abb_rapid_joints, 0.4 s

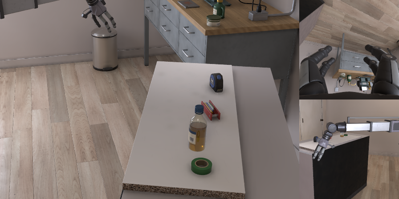R joints 12 150 177 -4 -63 -80, 944 -214 97, 43 -16 -89, 36 93 0, 83, tips 18 -51 147, 18 48 147, -18 48 147, -18 -48 147. Torso joints 890. Camera -840 -1549 818, 76 46 -46, 52 -86 1
MoveAbsJ [12.4,150.3,177.3,-4.4,-62.9,-79.9], vmax, fine, tool0;
g_MoveTo 82.6;
Set_thumb [18.4,-50.6,146.8];
Set_index [18.4,48.0,146.8];
Set_middle [-18.4,48.0,146.8];
Set_ring [-18.4,-48.0,146.8];
Set_torso [889.6];

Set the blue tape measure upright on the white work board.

MoveAbsJ [17.3,145.6,171.7,-11.2,-56.5,-67.4], vmax, fine, tool0;
g_MoveTo 76.5;
Set_thumb [18.4,-47.3,146.9];
Set_index [18.4,47.2,146.4];
Set_middle [-18.4,47.2,146.4];
Set_ring [-18.4,-47.1,146.4];
Set_torso [888.5];
